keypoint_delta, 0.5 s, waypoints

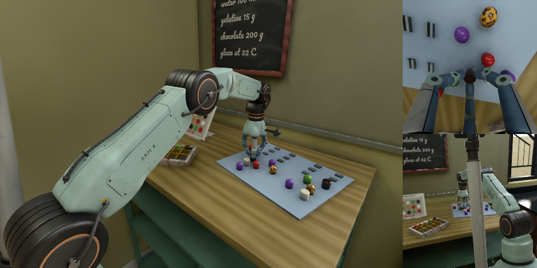R 200 408 753, 1 100 1, -96 1 -29, 21, tips 0 -19 146, 16 9 147, -16 9 147. Base. Camera 454, -1 39 92, 100 3 0

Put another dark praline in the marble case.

R450440510486500496514500504t500505498i494497497m506496497 B500500500
